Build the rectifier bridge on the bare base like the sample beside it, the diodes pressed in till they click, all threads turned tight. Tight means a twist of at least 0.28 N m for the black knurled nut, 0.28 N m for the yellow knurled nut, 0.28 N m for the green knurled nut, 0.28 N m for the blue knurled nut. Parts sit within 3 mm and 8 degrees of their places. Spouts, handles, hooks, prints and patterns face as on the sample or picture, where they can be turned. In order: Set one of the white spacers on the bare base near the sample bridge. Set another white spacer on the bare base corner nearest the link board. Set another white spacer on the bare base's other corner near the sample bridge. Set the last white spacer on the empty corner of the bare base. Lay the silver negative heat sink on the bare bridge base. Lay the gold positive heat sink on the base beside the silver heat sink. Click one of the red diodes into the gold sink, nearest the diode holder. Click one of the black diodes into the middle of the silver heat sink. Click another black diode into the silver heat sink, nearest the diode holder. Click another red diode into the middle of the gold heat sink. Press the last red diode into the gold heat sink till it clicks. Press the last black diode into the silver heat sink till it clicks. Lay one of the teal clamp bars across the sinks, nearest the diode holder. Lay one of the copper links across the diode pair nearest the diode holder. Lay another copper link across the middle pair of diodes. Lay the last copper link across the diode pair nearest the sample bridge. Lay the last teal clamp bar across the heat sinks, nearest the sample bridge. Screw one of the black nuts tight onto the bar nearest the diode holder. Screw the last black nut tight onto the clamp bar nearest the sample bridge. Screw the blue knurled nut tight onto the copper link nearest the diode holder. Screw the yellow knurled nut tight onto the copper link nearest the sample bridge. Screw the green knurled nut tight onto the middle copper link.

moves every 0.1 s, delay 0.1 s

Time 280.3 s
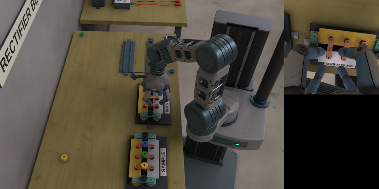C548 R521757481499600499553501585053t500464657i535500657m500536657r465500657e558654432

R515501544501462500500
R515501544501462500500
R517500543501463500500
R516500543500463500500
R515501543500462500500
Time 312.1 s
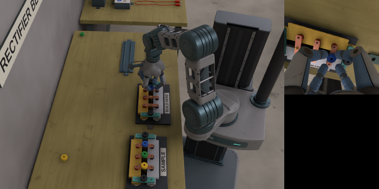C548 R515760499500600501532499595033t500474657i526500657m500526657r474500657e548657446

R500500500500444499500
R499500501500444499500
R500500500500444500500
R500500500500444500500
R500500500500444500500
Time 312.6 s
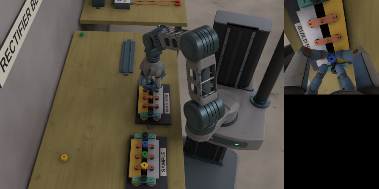C548 R515760499500600500434499575033t500474657i526500657m500526657r474500657e549657446

R500500500500444500500
R500500500500445500500
R500500500500445499500
R500500499500444499500
R500502499500446500500
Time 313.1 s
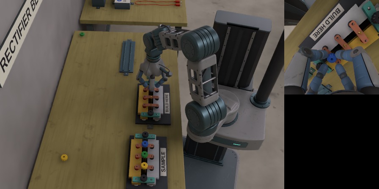C548 R515760499500600500402500481033t500474657i526500657m500526657r474500657e549658447

R500504500500452500500
R500505501501464500500
R500505500501476500500
R500504499500488500500
R500502500
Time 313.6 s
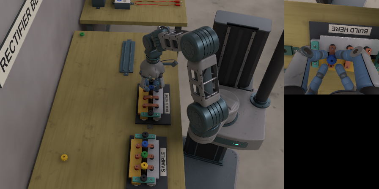C548 R515762499500600500437500423033t500474657i526500657m500526657r474500657e549659448

hold
hold
Rt500505500i496500500m500496500r504500500
R500501500
Rt500505500m500496500r504500500
Rt500505500i496500500m500496500r504500500
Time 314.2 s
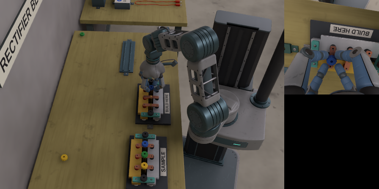C548 R515763499500600500437500422026t500478657i523500657m500523657r477500657e549659448

Rt500501500i496500500m500496500r504500500
R500500500500501500500t500499499m500501500r499500500
R500501500500508500500t500512494i484500492m500483492r517500492
R500501500500518500500t500524487i469500480m500467479r533500479
R500500500500532500500t500525486i466500477m500465477r536500476
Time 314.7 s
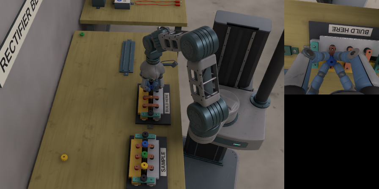C548 R515763499500600500427500431020t500481657i519500657m500520657r480500657e549659448

R500500500500545500500t500523487i468500479m500467478r534500478
R500500500500553500500t500525485i465500475m500463474r537500474
R500500500500557500500t500528482i461500470m500460469r540500469
R500500500500559500500t500529481i460500468m500458467r542500467
R500500500500559500500
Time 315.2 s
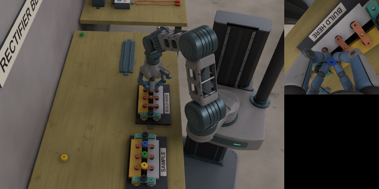C548 R515763499500600500402500521019t500482656i519500656m500520656r481500657e548658448

R500500500500559500500i460500468
R501500500500559501500
R501500501500558501500
R501500501500558500500
R501500501500556500500
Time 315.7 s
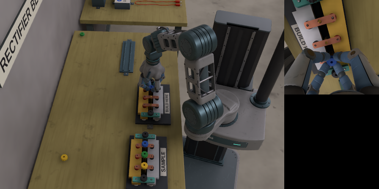C548 R515763498500600501473499596019t500482656i519500656m500520656r481500657e547657448

R501500501500551500500
R501500501500539500500
R501500500500525500500
R502500500500513500500
hold
